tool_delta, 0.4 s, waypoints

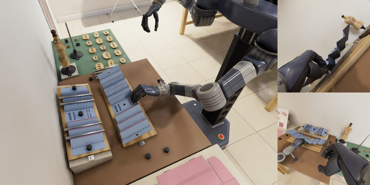R 75 522 976, 14 88 -46, -92 -5 -39, 30, tips 15 24 125, 21 69 126, 4 70 125, -13 70 122, -27 72 110. L -36 741 630, -78 54 -33, 58 82 -3, 0, tips 17 -41 124, 21 -53 125, 6 -51 125, -12 -45 121, -27 -49 110. Base. Camera 790, -1 74 67, 100 1 0

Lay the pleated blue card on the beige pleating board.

R500500500t500500499m500500500r500500500l500500500 L503511504499499500500t500465481i498521489m500510495r500501499l500499500 B500500500
